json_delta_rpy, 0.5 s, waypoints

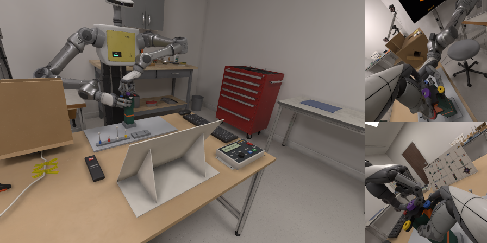R 562 -138 179, 0 95 -31, 100 0 0, 39, tips 14 22 134, 26 77 136, 7 77 135, -11 47 60. L 560 -132 224, 1 1 -100, -14 99 1, 10, tips 17 -32 122, 18 -70 123, 7 -47 73, -11 -44 64. Base. Camera 1585 -525 557, -70 58 -42, 60 80 10

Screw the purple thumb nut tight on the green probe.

{"right": {"position": {"x": 0.1, "y": 0.4, "z": -0.3}, "grip": 0.23, "thumb": {"thumb_x": 3.0, "thumb_y": 31.0, "thumb_z": -9.0}, "index": {"index_x": -2.8, "index_y": -16.0, "index_z": -3.9}, "middle": {"middle_x": -1.1, "middle_y": -15.0, "middle_z": -4.9}, "ring": {"ring_x": 0.0, "ring_y": 0.1, "ring_z": 0.0}}, "left": {"position": {"x": 1.2, "y": -0.1, "z": 0.5}, "rotation": {"roll": -0.4, "pitch": 0.6, "yaw": -52.6}, "grip": 0.00, "thumb": {"thumb_x": 1.0, "thumb_y": -9.1, "thumb_z": -2.1}, "index": {"index_x": 1.1, "index_y": 9.9, "index_z": -3.1}, "middle": {"middle_x": 0.0, "middle_y": -1.0, "middle_z": -4.8}, "ring": {"ring_x": 0.0, "ring_y": -1.6, "ring_z": -4.0}}, "base": {"forward": 0.0, "left": 0.1, "turn_left": 0.0}}
